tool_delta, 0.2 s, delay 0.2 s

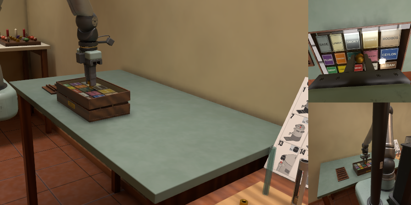R -225 308 1183, 4 100 2, 61 -1 -79, 25. Base. Camera 411, 1 31 95, 100 -4 0

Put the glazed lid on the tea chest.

R502500506500496500490 B500500500
